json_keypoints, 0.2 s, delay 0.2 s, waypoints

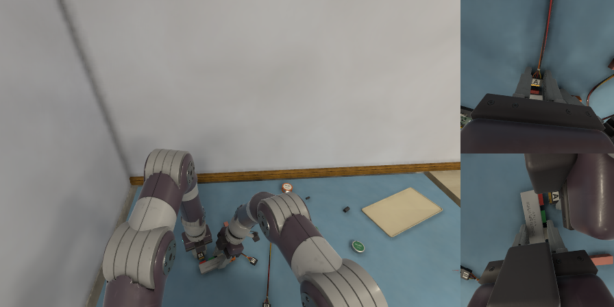R 400 125 17, -25 36 -90, 83 56 0, 39. L 414 205 15, 0 0 -100, 55 -84 0, 25. Base. Camera 27 17 819, 77 14 -63, 18 -98 0
{"right": {"points": [429.6, 81.4, 124.7, 375.2, 108.3, 17.0, 424.1, 141.7, 16.9]}, "left": {"points": [413.8, 205.2, 134.8, 426.4, 186.4, 14.8, 401.8, 224.3, 14.8]}, "base": [0.0, 0.0, 0.000]}

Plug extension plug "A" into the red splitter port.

{"right": {"points": [427.9, 81.5, 125.0, 378.5, 111.2, 16.9, 419.4, 138.6, 17.0]}, "left": {"points": [406.0, 200.8, 134.7, 412.4, 192.3, 14.7, 401.1, 209.3, 14.6]}, "base": [0.0, 0.1, 0.000]}
